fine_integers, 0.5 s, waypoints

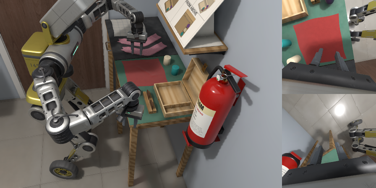R 432 -294 123, 0 0 -100, -99 11 0, 40. L 398 231 133, 6 -19 -98, -99 14 -9, 40. Base. Camera 505 -935 991, -4 69 -72, 99 11 6
43164,-29381,12308,20938,-23417,13,4036,39832,23070,13341,19956,-23077,2781,3999,0,0,0

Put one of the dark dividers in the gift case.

43224,-29299,12308,20932,-23416,20,4036,39842,23071,13326,19947,-23077,2775,3999,11,6,2776
